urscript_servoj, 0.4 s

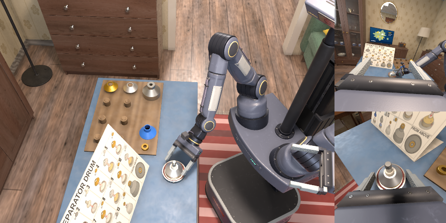R joints -24 38 -5 120 27 -24 143, 527 -31 51, 72 26 -64, 34 -94 0, 88. L joints 19 -34 -21 116 60 77 89, 300 288 412, 77 -64 -7, -63 -77 8, 110. Torso joints 439. Base. Camera 816 534 1213, -25 -57 -78, -91 41 0
servoj([-0.4202, 0.6566, -0.0852, 2.0960, 0.4768, -0.4240, 2.4951]) # right
rq_move(52) # right
servoj([0.3352, -0.5884, -0.3591, 2.0194, 1.0511, 1.3477, 1.5585]) # left
rq_move(0) # left
set_torso([0.439])
set_base([0.000, 0.000, 0.0000])

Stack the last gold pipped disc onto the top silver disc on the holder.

servoj([-0.3660, 0.4647, -0.1452, 2.2081, 0.5016, -0.3727, 2.4531]) # right
rq_move(45) # right
set_base([0.000, 0.000, 0.0001])
